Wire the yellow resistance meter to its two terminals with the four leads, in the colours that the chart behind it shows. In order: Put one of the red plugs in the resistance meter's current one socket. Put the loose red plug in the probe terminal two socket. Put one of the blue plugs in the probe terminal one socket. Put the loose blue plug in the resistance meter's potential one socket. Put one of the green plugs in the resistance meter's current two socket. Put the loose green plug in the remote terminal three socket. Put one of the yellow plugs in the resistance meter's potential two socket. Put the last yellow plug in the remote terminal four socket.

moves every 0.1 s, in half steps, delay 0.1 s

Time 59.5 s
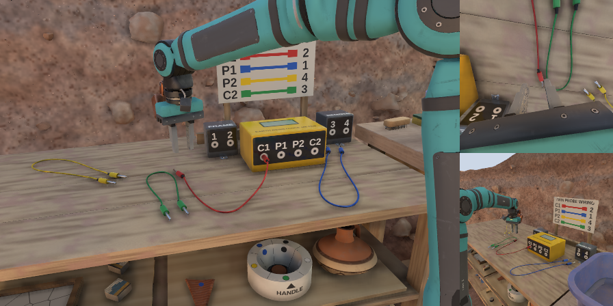C521 R461572445497600506416500446032

R490520504
R497506499
hold
hold
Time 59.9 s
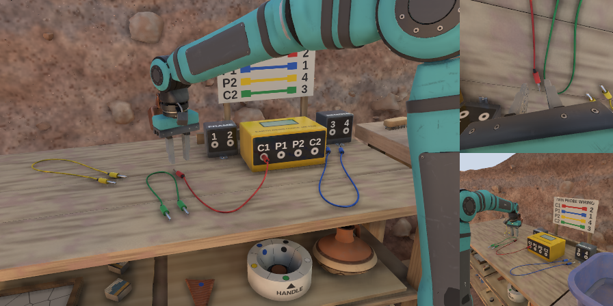C521 R459577446496600506417500444032

R502510499499498498495
R500526500496498498489
R499546498493496497500
R499556498493496497500
R501548497
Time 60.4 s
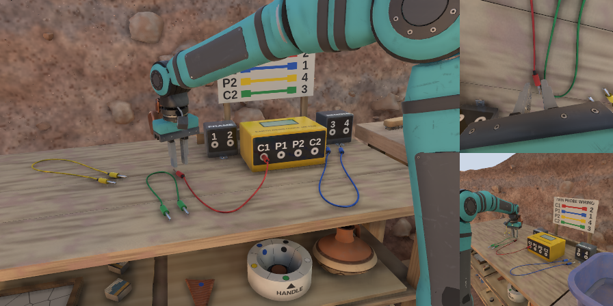C521 R459583446498600503418500443021

R502530499
R503512498499500498500
R502504499499500498479
hold
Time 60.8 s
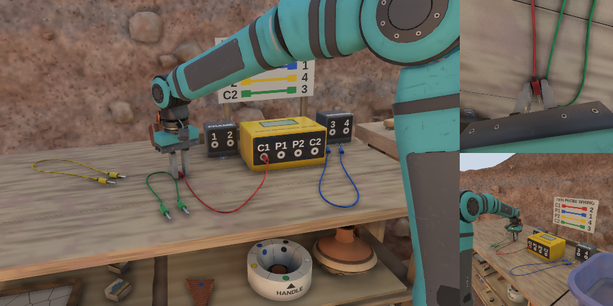C521 R459588446499600502418500442020

R501498497
hold
hold
hold
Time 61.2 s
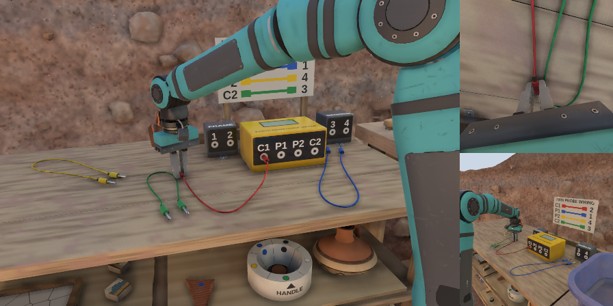C521 R459588446499600501419500442013

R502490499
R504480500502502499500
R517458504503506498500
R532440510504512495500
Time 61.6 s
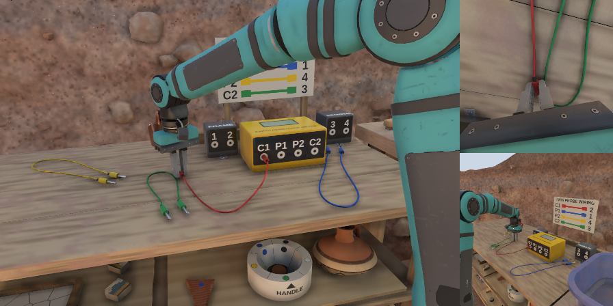C521 R459587446499600502418500443013

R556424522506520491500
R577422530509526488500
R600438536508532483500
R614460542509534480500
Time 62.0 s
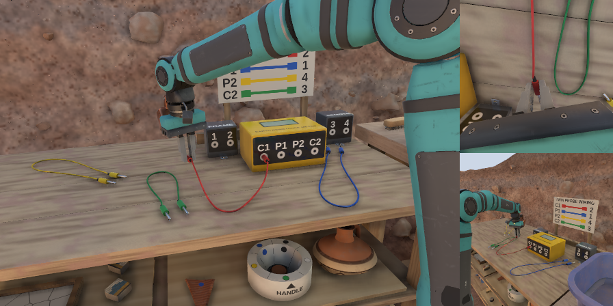C521 R467576449504600504413506451014

R621490547509536480500
R616512550509534480500
R598528552506528482500
R573536553503522486500
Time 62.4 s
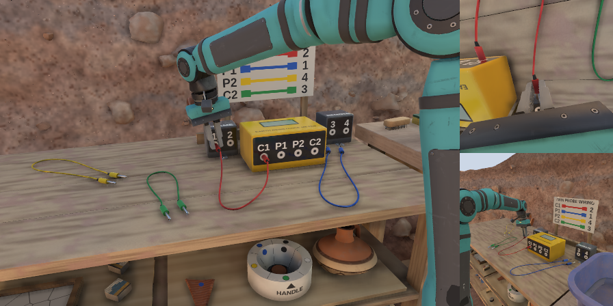C521 R487572457516598507406517472012

R541532550502512492500
R516524542502506496500
R504510528
R499504517
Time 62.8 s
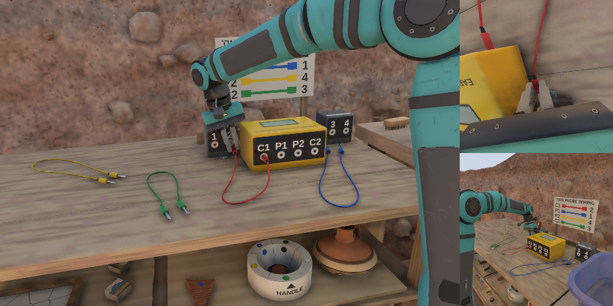C521 R496578467523597507405524482012

R500500507
hold
R502496499
R502496499
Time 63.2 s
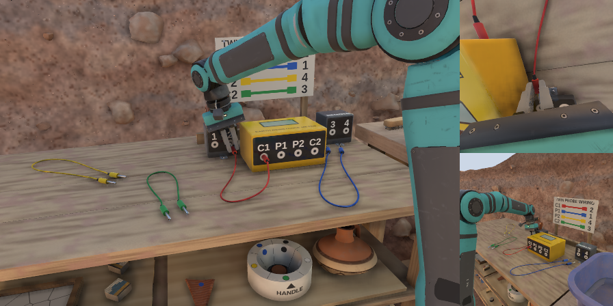C521 R496579469523597507405524482012

hold
hold
hold
R496496486499500503500
R489498471497498507500
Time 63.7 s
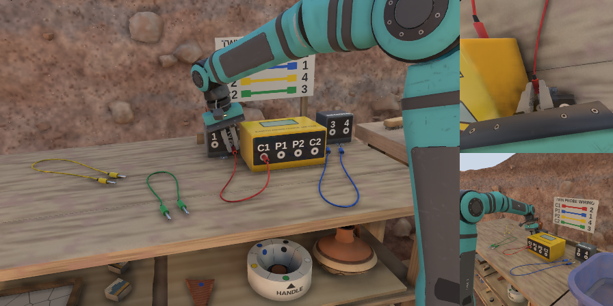C521 R496579469523597507405524482012

R478498445497494514500
R467498424494492520500
R461500407493492526500
R457502402491492527500
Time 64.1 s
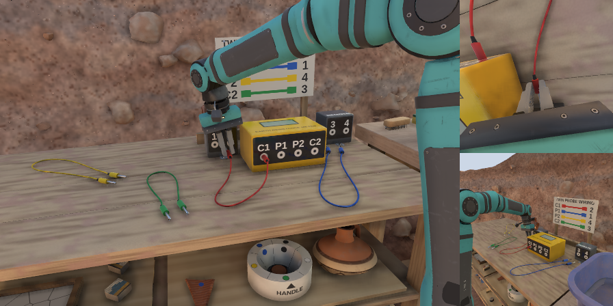C521 R491579457512599505404513477012

R463510415491492524500
R473516437493494519500
R487524464
R494524483
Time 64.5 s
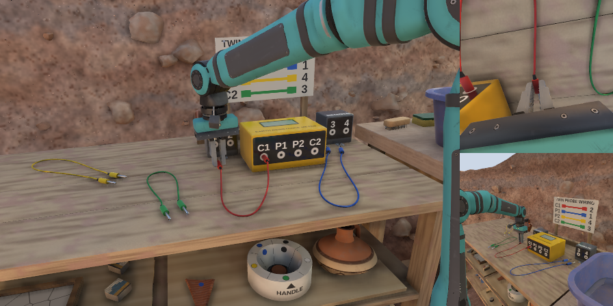C521 R485582445500600501404501473012

R499520494
R501512497
hold
R503500498500500500519
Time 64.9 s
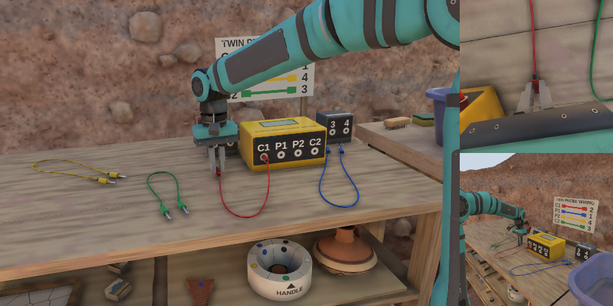C521 R485585445500600500404500473012

hold
hold
hold
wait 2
R499498498504494502500
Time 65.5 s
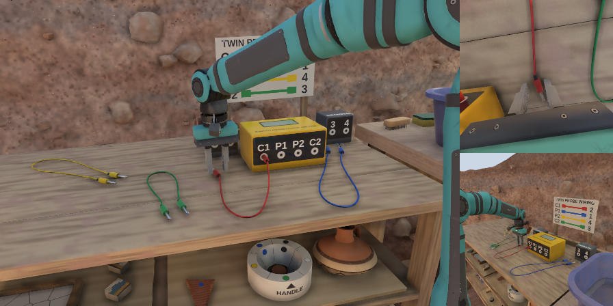C521 R485586445500600500404500473031

R497498499507490503500
R497504499509486504500
R497510499509488504500
R499516498509492504500
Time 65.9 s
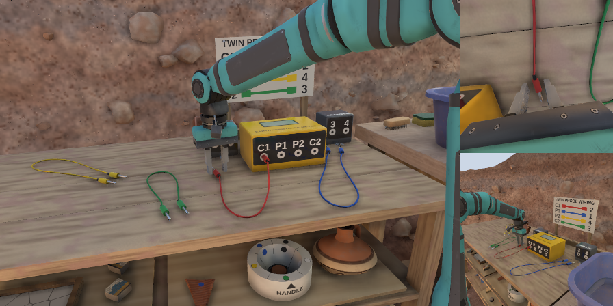C521 R484586445499600504406500467031

R499512498
R502508499
R502500499500500500469
hold
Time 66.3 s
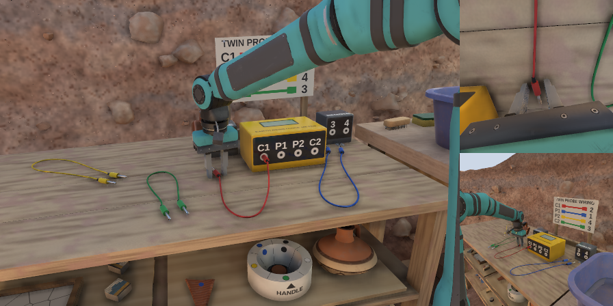C521 R484589445497600507406500465030

hold
hold
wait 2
R502488499
R504474502502502499500
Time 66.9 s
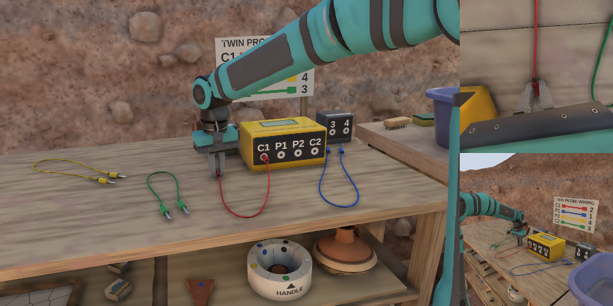C521 R484589445498600507406500465013

R513450513503504493500
R526434526504508488500
R544432548506514480500
R557444566509520473500
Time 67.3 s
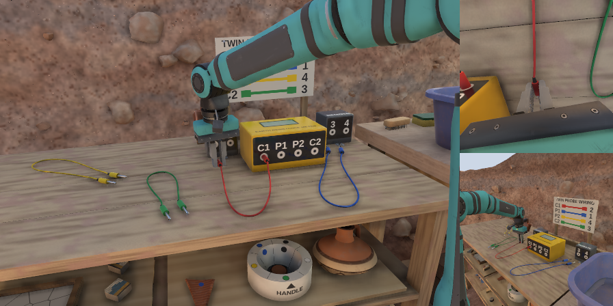C521 R487580448502600508405505468013

R557474580510520470500
R547500584507518474500
R530518575506512482500
R516520560503506489500
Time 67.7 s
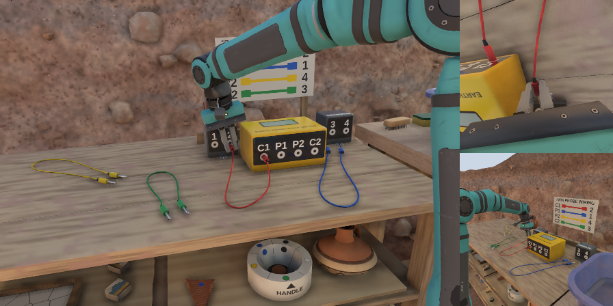C521 R496576462519597511404521480013

R505512539
R500506523
hold
hold
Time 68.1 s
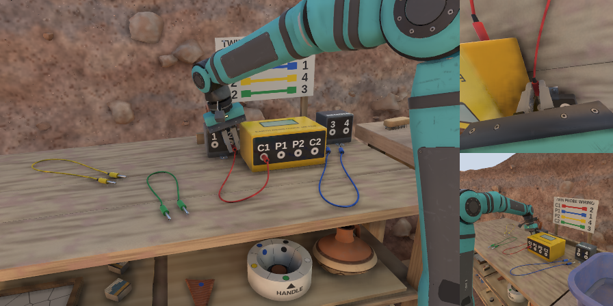C521 R497579469523597512405525481013

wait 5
R499498503501502502500
R498498508
R498498515
R498498520
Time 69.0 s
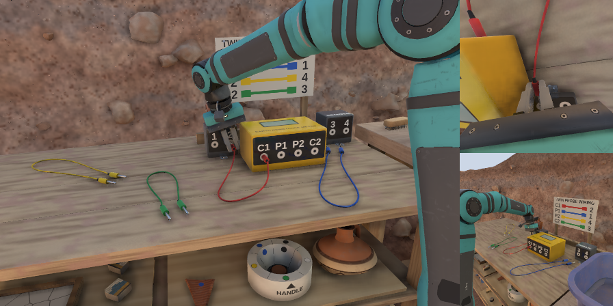C521 R496579471522597512405524482013

R498498520
R497498521
R497496518
R498496515
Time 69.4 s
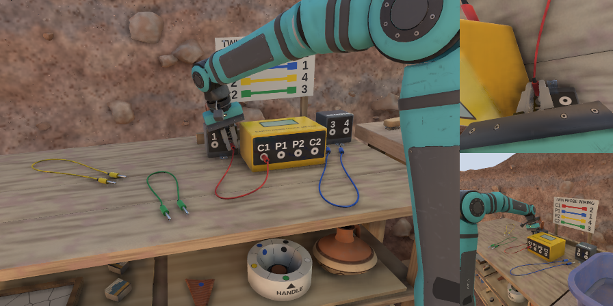C521 R496579475522597512405524482013

R499498513
R499498513
R499498513
R498498515
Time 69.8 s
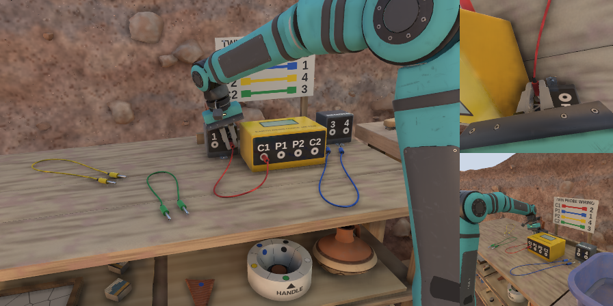C521 R495579476522597511405524482013

R498498515
R498498515
R498498515
R500498514
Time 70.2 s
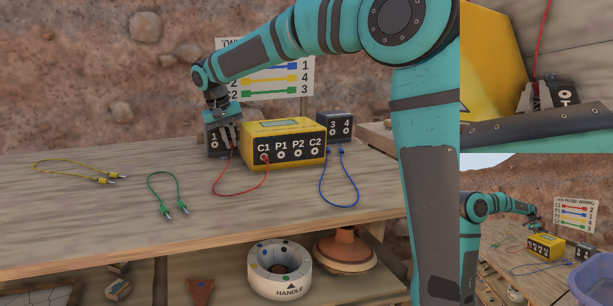C521 R495579478522597511405524482013

R499498510
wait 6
R501498502
R501498494
R503498493
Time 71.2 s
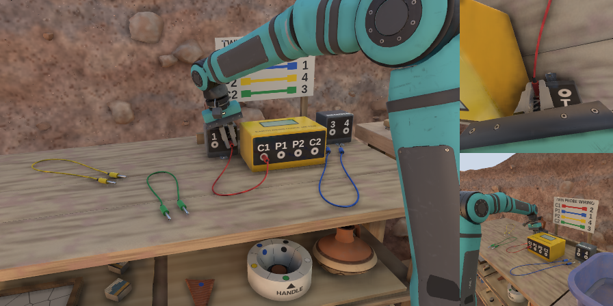C521 R495579479522597511405524482013

hold
hold
R502496496500500500511
hold
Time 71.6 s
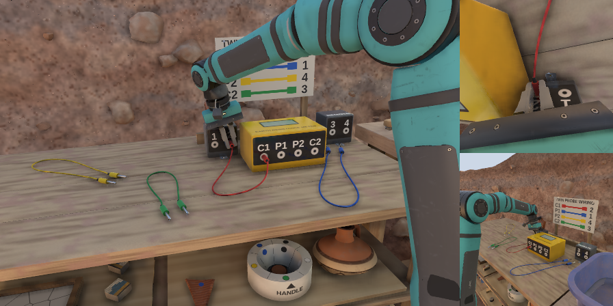C521 R495579479522597512405524482013

R501496497
hold
hold
hold
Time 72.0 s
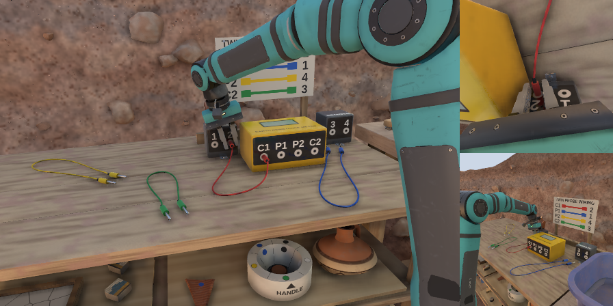C521 R495579478522597512405524482024

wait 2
R501488497
R499476494
R490452487
R481430481501502502500
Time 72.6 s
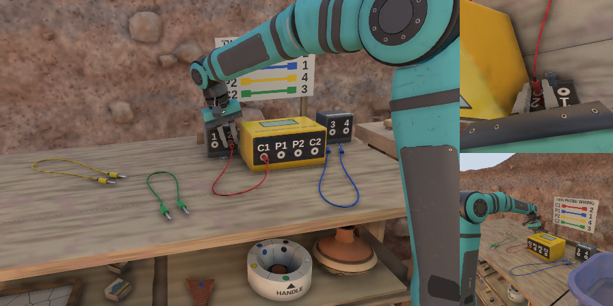C521 R494576478522597512405524482024

R467404473502506503500
R454392465501508506500
R436400455501508506500
R423422444501508506500
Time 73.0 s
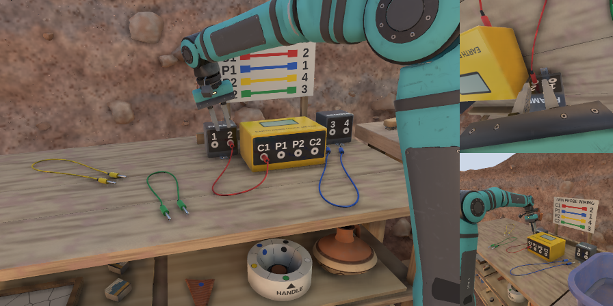C521 R488561473520597512403522486024

R416452437501510506500
R425476436501510506500
R467490450501510506500
R516496469501510506503
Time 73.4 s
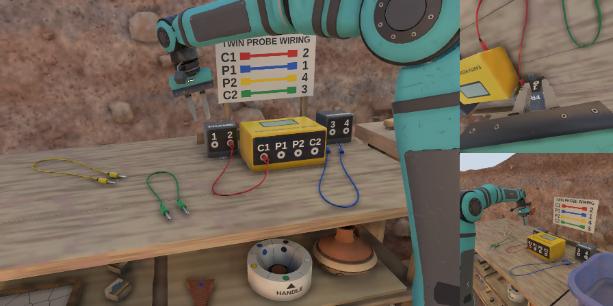C521 R473553462517598513402519492024

R576496493503510508500
R617496510504510507500
R640498521504510507500
R649498523503510505500
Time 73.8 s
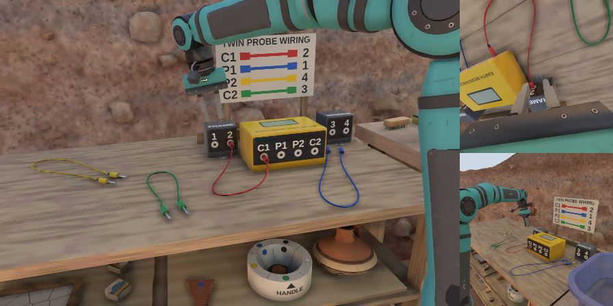C521 R487553462514598513401515498027

R650498525503510505500
R650496525503510505503
R650496525503510505500
R650496525505510504500
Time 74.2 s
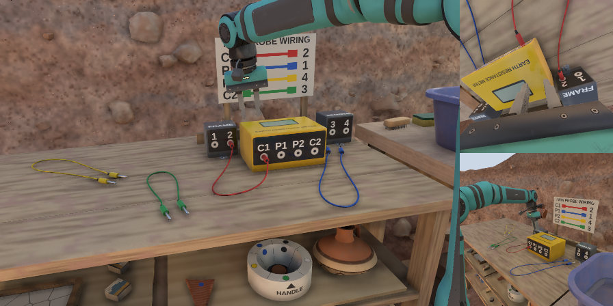C521 R516553467511598514401510505030

R650498525505510504500
R650496525505510504500
R650496525505510504500
R650498525505510504500
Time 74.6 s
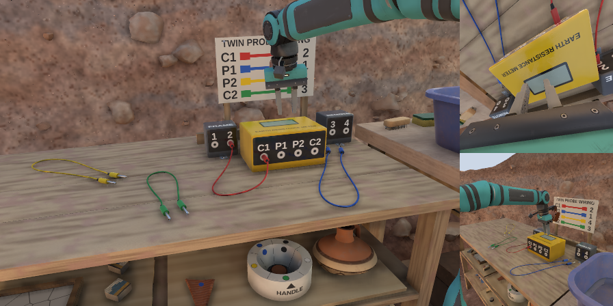C521 R540553471509598516401507511030

R644508523505510504500
R636524521505510504500
R619548520505510504500
R602572516505510504500
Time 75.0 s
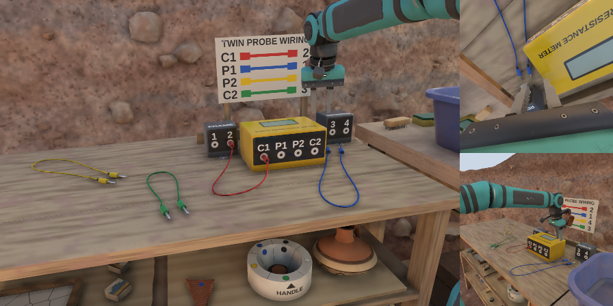C521 R565555475507598518402504517030

R581592513504508502500
R563596510504508502500
R544578506504506502500
R528552504
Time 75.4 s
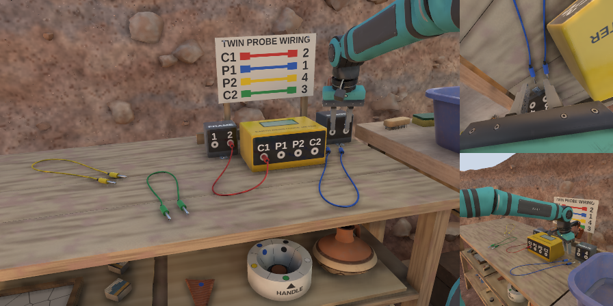C521 R580573478505598520403500523030

R515524502
hold
R500500500
hold
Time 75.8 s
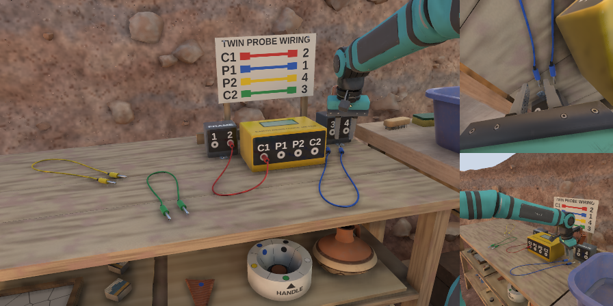C521 R582577478505598520403500523030

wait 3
R499498498
hold
hold
R499510498504500500500
R497526499506498499500
R497546499511496498500
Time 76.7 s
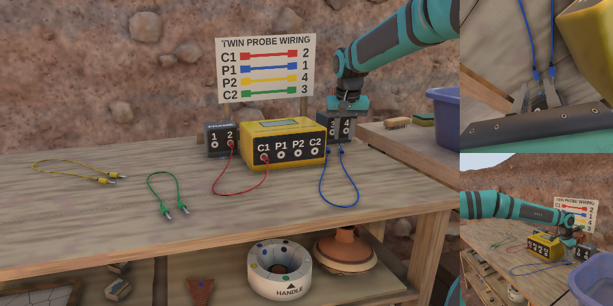C521 R581578478505598522403500523030

R498558501511496498500
R500550500
R501534497
R501514497
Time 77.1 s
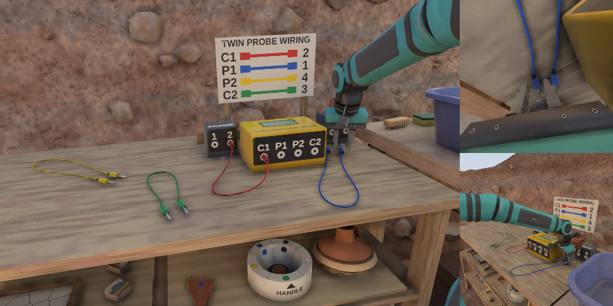C521 R581587479506596527402500522030

R501504497502500499471
hold
hold
hold
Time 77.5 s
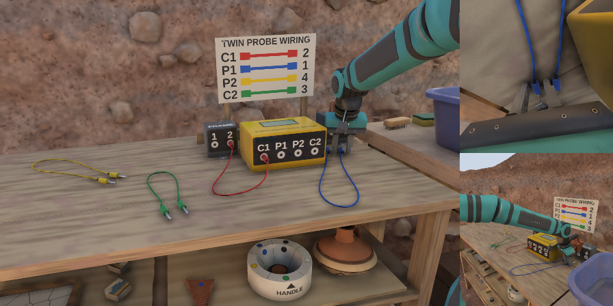C521 R581588478506596527402500522030

hold
hold
hold
hold
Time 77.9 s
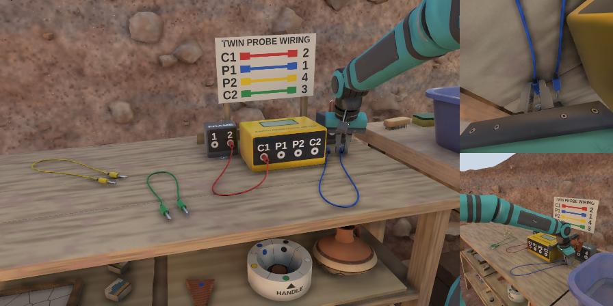C521 R581588478506596527402500522013

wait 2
R501488497
R500476496500498500500
R499456484
R499440468500496500500
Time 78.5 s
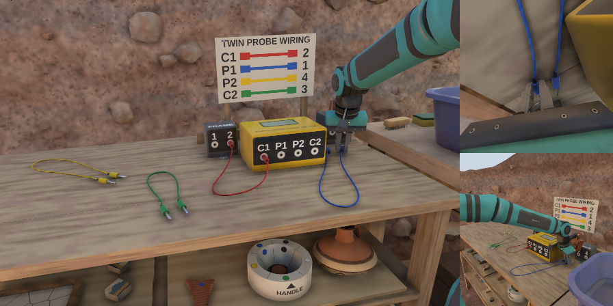C521 R581586478506596527402500521013

R498426440500494500500
R496422418500492500500
R495434394500492500500
R493452379500492500500
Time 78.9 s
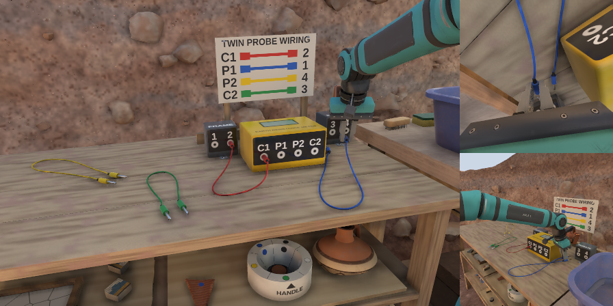C521 R580574467505596528402500517013

R491474369500492500500
R487488366500490500500
R470496377498490501500
R448498394498490501500
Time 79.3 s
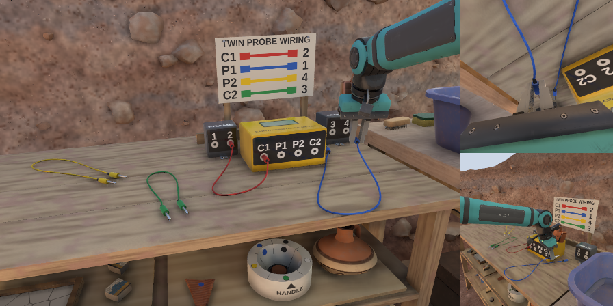C521 R578569442503596528401500511013

R416500418498492501500
R391500438500490500500
R372500453500490500500
R363498458498490501500
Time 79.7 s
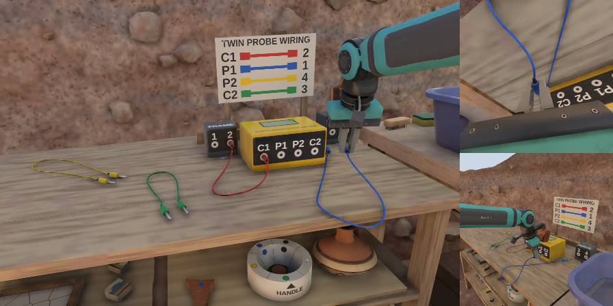C521 R560570429503596528400501505013

R358498461499490503500
R356498462499490503500
R356498462499490503500
R357498464499490503500
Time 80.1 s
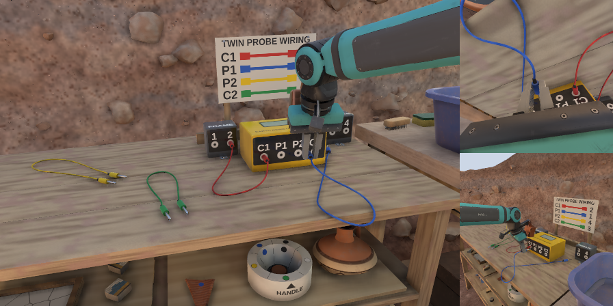C521 R536570423501596529400501500013

R358498466499490503500
R362498471501490502500
R372498491498492501500
R384498518498492501500
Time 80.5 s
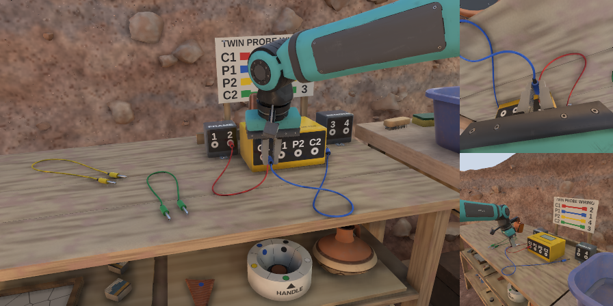C521 R512569418499596529400501494013

R404500558498490501500
R420500590501490502500
R436500613501490502500
R442504623501492502500
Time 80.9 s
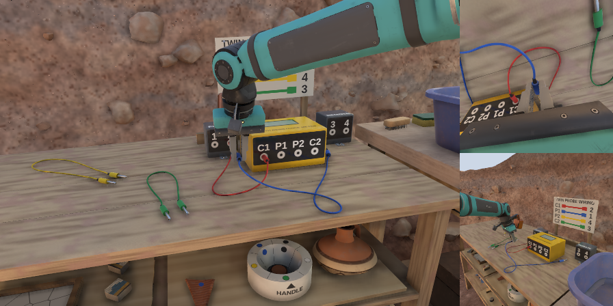C521 R498570429497596528401500489013

R449514626501492502500
R453524621503492501500
R460534610503492501500
R468536596503494501500
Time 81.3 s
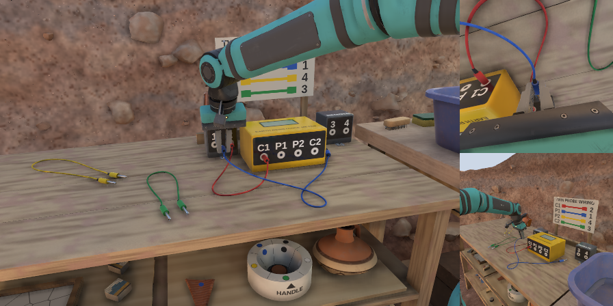C521 R488574454495596528401500483013

R477532576
R486522556
R493510535
R497502518
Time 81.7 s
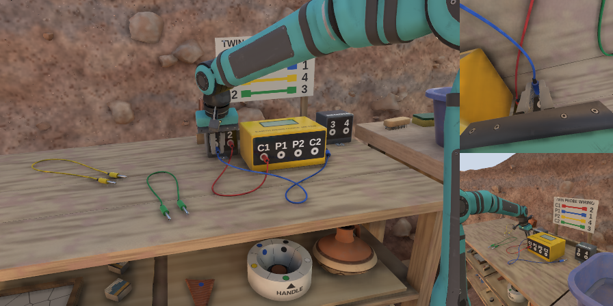C521 R484579466495596528402500482013

R500498507
hold
hold
hold
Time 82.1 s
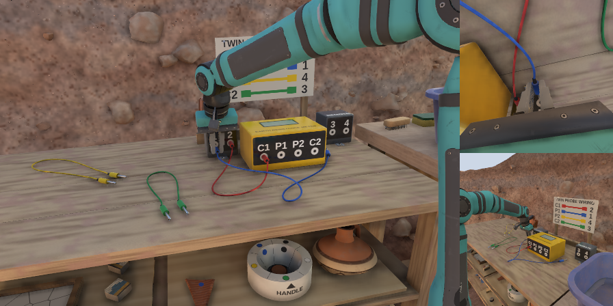C521 R484579467495596528402500482013

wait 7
R504496502500498500500
R503496508
R501496513
R497496518
R497496521
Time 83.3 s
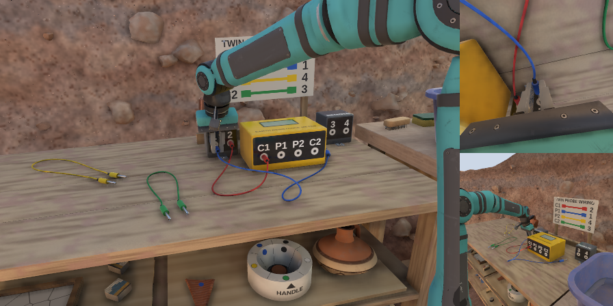C521 R484579469494596528402500481013

R498498523
R498498520
R498496515500500500500
R500496514
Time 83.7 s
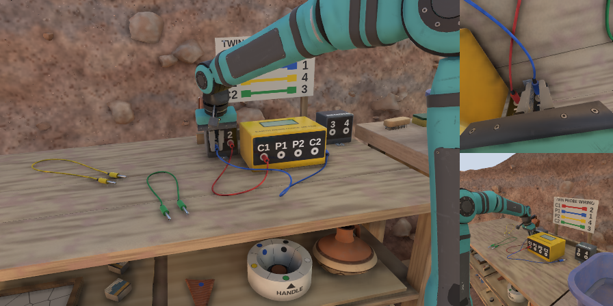C521 R483579472495596528402500481013

R499496513
R499498513
R498498515
R497498518
